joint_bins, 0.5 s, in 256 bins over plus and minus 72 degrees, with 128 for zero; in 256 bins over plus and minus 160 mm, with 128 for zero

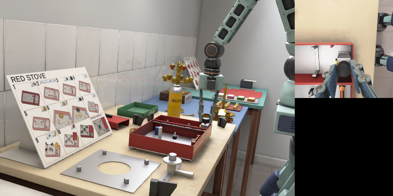R joints -29 20 -25 134 15 28 66, 366 33 919, 1 -2 -100, -96 -28 0, 28. Torso joints 386. Base. Camera 110 1331 1236, 37 -91 -19, -92 -39 8

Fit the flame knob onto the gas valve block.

130 131 130 128 131 125 126 31 128 128 128 128
